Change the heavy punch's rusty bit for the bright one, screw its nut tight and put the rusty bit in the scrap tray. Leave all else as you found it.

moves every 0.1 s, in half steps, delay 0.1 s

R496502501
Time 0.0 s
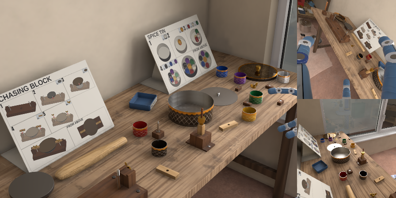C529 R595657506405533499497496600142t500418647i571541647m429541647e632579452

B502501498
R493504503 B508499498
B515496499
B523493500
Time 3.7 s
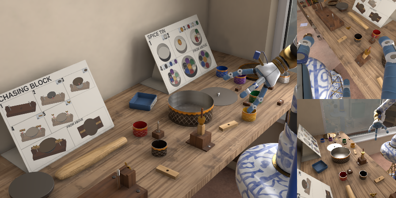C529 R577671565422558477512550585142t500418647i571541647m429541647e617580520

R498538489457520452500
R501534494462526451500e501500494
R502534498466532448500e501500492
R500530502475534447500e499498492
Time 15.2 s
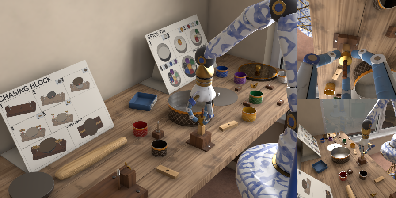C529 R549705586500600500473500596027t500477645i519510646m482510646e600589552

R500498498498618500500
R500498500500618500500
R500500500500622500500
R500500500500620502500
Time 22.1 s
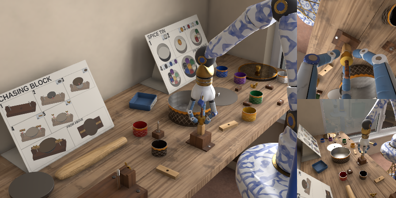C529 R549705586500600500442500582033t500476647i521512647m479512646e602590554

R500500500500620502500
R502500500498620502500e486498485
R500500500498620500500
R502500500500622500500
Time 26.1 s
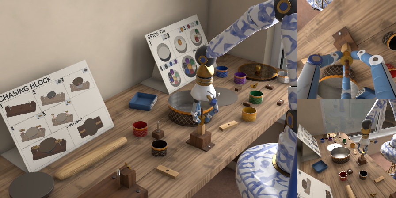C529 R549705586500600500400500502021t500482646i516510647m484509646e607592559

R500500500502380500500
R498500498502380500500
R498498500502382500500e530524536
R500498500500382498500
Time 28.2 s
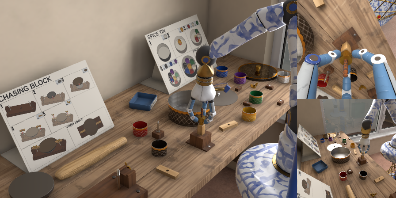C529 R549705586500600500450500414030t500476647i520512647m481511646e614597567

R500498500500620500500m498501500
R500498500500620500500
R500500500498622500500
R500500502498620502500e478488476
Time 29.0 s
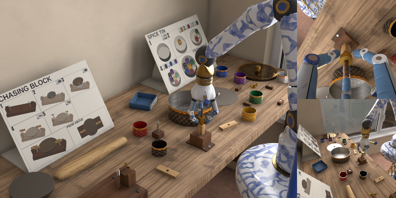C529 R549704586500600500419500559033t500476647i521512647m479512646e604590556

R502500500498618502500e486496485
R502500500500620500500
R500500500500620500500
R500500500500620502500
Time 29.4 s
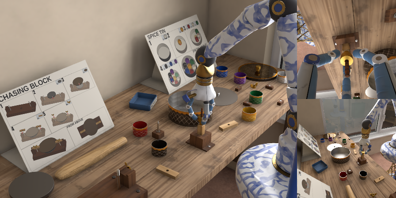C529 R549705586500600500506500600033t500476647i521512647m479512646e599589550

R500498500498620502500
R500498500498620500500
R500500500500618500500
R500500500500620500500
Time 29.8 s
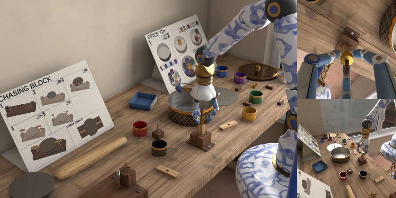C529 R549704586500600500581500559033t500476647i521512647m479512646e595588547

R502500500500620502500e490498490
R500500500500622502500
R500500500500620500500
R500498498500610500500
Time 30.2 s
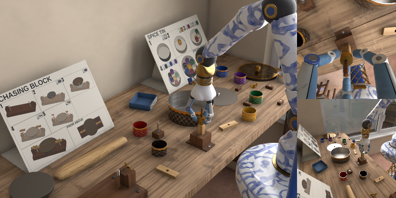C529 R549705586500600500597500474033t500476647i521512647m479512646e593588544

R500498500500570500500
hold
hold
hold
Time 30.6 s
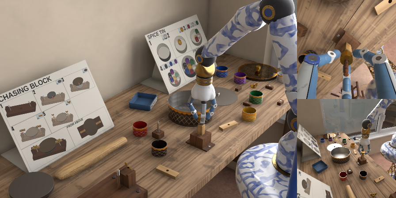C529 R549704586500600500584500446033t500476647i521512647m479512646e592588543

Rt500505500i496498500m503498500
R500500500500498500500
Rt500505500i496498500m503498500
R500500500500498500500t500505500i496497500m503498500
R500500500500496500500t500501500i500499500m503498501
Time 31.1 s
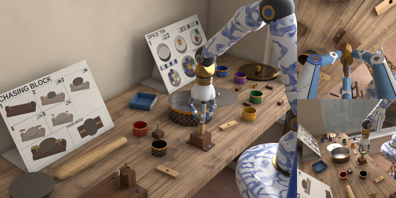C529 R549704586500600500584500446025t500481647i518511647m482511646e592588543

R502500500500488500500t500501499i499499499m500499500
R502500500500450500500t500506497i492496496m506496497
R500500500500408500500t500511495i487492493m511494493
R500500498500384498500t500512495i487492494m513494494
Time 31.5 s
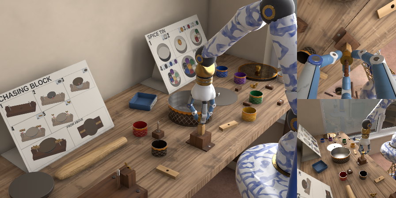C529 R549704586500600500592500461024t500481647i517510647m482509647e592588543

R500500498500380498500t500512495i487491493m514494493e519502518
R500498500500380500500t500513494i485490492m515493492
R500498500500382500500t500513494m515492492
R500498500502380500500
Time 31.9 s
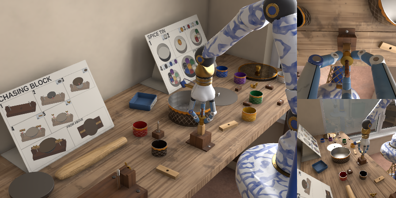C529 R549704586500600500584500554021t500483646i516510646m484510646e596588547

R500498500500380500500
R502498500500378500500
R500500500500380498500
R500500500502380498500
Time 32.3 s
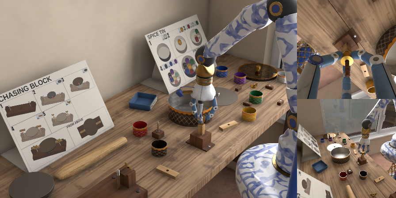C529 R549704586500600500511500599021t500483646i516510646m484510646e599589550

R500498500500382500500e523506522
R500498500500380500500
R500498500500380500500
R498498500502382500500
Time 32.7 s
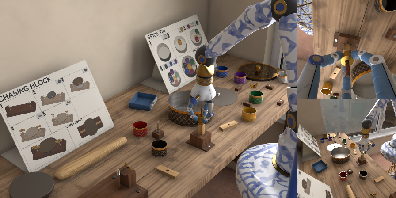C529 R549704586500600500430500572021t500483646i516510646m484510646e604590555

R498498500502380500500
R500500500502380498500e526512529
R500498500502380498500
R500498500500382500500
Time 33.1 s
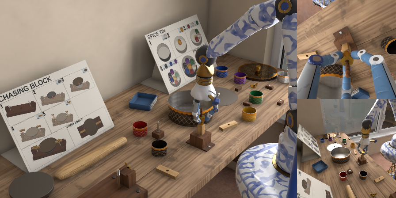C529 R549704586500600500400500491021t500483646i516510646m484510646e609592560

R500500498500382500500
R500500500502380500500
R500498500502378500500e530526536
R498498500502380500500
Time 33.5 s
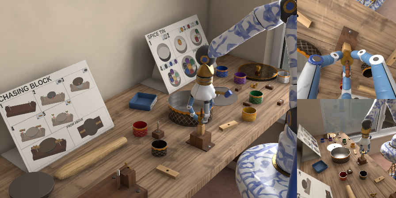C529 R549704586500600500444500417021t500483646i516510646m484510646e614597567

R500498500502382500500
R500500498502382498500
R500500498502388498500e528538539
R500500500500430500500
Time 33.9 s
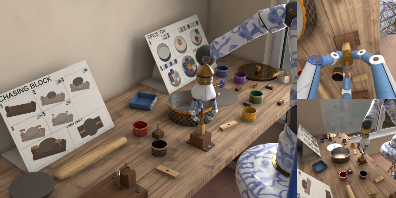C529 R549704586500600501528501404021t500483646i516510646m484510646e620604575

R500500500
R500498498500496500500t500511495i487491493m513493493
Rt500509496i490492495m510494495
hold
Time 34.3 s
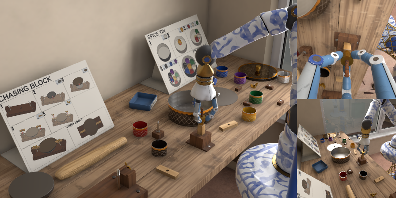C529 R549704586500600500547500412021t500483646i516510646m484510646e621605577

Rt500507497i492494496m508495496
Rt500502499i497498499m503498499
R500500500500510500500t500499500i500501500m500501500
R500500500498550500500t500499500i501501500m499501500
R498498500498594502500t500499500i501501500m498501500
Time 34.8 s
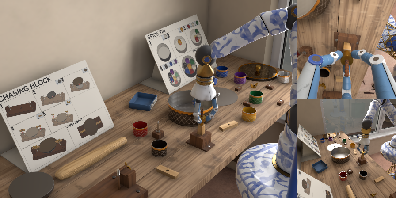C529 R549704586500600500541500409024t500481647i518510647m483511646e620604575

R498498500500616502500t500498500i502501500
R500498500500620500500t500497500i502502500m497501500
R502500500498620500500i502502499m499501499
R500500500498618502500t500498500i501501500m499500500
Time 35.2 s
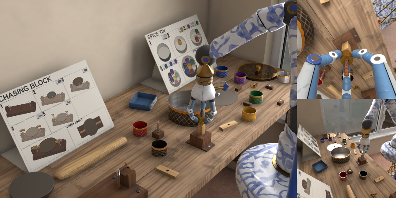C529 R549704586500600501459501409029t500478647i520512647m481512646e614596567

R500498500498622502500
R500498500498620500500m499500500e476482472
R500498500498620500500t500499500
R500500502500618500500m499501500
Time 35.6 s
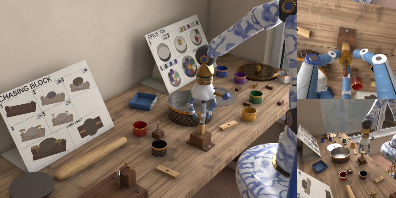C529 R549704586500600500403500474031t500477647i521513647m480512646e608592560

R500500500500620500500
R500500500498620502500
R502498500498618502500
R502498500500618500500e485494483
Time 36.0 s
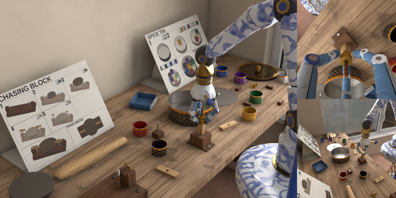C529 R549704586500600500413500550032t500476647i521513647m479512646e604590555

R500498500500620500500
R500500500498620502500
R500500500498620502500
R500500500500620500500
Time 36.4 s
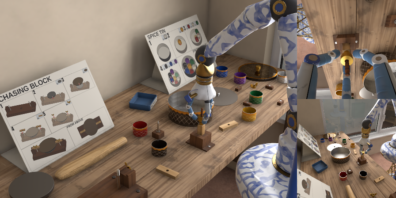C529 R549704586500600500495500600033t500476647i521513647m479512646e600589550

R500500500500618500500
R500500498500618500500
R500498500500620502500
R500498500500612502500
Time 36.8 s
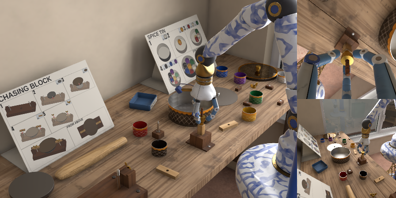C529 R549704586500600500574500568033t500476647i521513647m479512646e596588546

R502498500500570500500
R500500500500526500500
R500500500500504500500
hold
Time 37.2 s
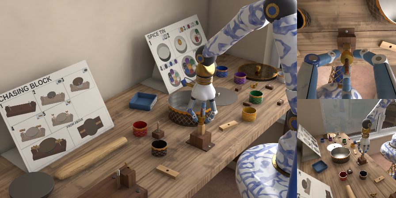C529 R549704586500600500595500531033t500476647i521513647m479512646e595588545

Rt500504500i497498500m501499501
R500500500500498500500t500506500i496497500m503498501
Ri496497500m504498500
R500500500500498500500t500506500i495497500m505497500
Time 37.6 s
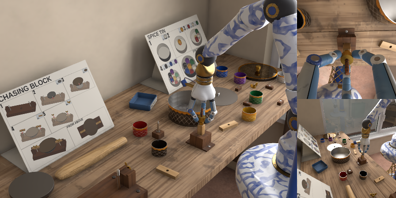C529 R549704586500600500595500531026t500480647i518511647m481511647e595588545

R500500500500496500500t500501500i500499500m505497500
Rm505497500
R500500500500490500500t500506497i493495496m506496497
R500500500500450500500t500511495i486492493m509495494e510500510
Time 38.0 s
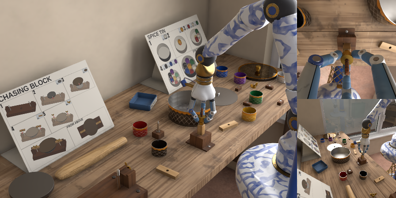C529 R549704586500600500594500535023t500481647i518510647m484509648e595588545

R500500500500406498500t500512495i485492493m510494494
R500498500502384498500i486491493m512494493
R500498500500380500500t500512494i486490492m514493492
R500498500500380500500t500513494i485488491m516492491
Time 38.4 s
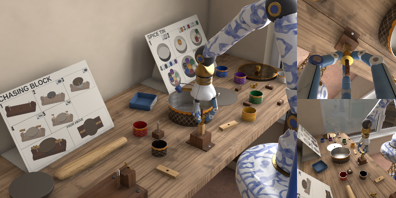C529 R549704586500600500542500591021t500483647i516511647m484509646e598588548

R500498500500382500500t500514494i484488491m517492491
R500498500502382498500e521504520
R500498500502380498500i484488491
R500498500500380500500
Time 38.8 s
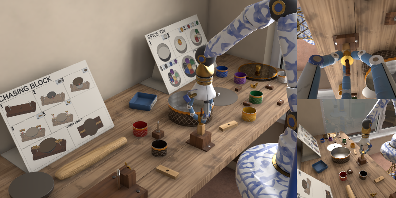C529 R549704586500600501457499590021t500483647i516511647m484509646e602589552

R500498500500380500500
R500498500500380498500
R500498500502382498500
R500498500502380500500e526512527
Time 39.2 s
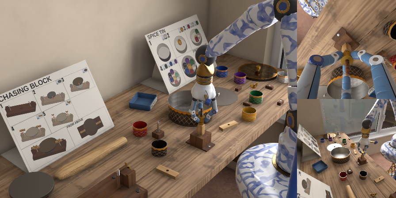C529 R549704586500600500403500525021t500483647i516510647m484510646e605590557

R500498500500380500500
R500500500500380498500
R500500498502380498500
R500500498502382500500
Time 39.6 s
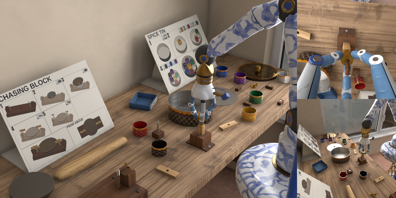C529 R549704586500600500414500449021t500483647i517510647m485510646e610593562

R500498500500382500500e534526538
R500496500500380500500
R500494500502380500500
R500488498502380500500
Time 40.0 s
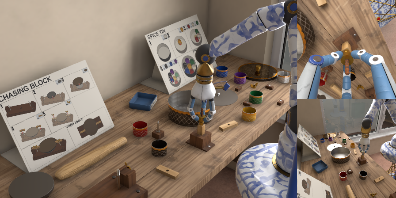C529 R549703586500600500484500401021t500483647i517510647m485510646e616598569

R500482500502388498500
R500486500500428500500
hold
hold
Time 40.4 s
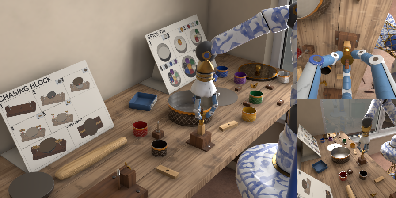C529 R549700586500600500547500412021t500483647i517510647m485510646e622603574

hold
R500478500e507496495
R500454500e513488486
R500442498e512484480
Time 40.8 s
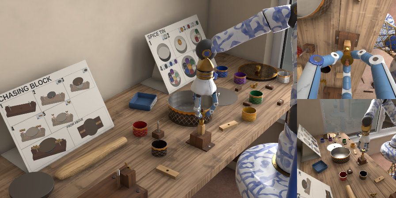C529 R549696586500600500547500412021t500483647i517510647m485510646e623602573

R502444500502504500500e512482476
R512452502503520505500
R524466504505540509500m515490491
R535488506506564515500
